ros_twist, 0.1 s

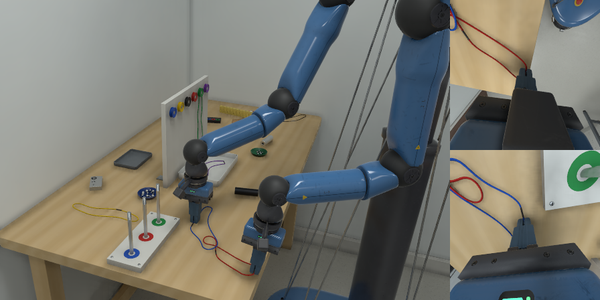R 516 -48 12, 0 0 -100, 88 -48 0, 2. L 393 219 32, 13 0 -99, -84 53 -11, 2. Base. Camera 653 1034 756, -18 -89 -42, -98 18 4

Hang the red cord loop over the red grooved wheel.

right_twist: {linear: {x: 0.000, y: 0.000, z: 0.000}, angular: {x: 0.00, y: 0.00, z: 0.00}}
right_gripper: {position: 0.000}
left_twist: {linear: {x: -0.025, y: 0.028, z: 0.005}, angular: {x: 0.01, y: -0.07, z: 0.00}}
left_gripper: {position: 0.000}
cmd_vel: {linear: {x: 0.000, y: 0.000}, angular: {z: 0.00}}
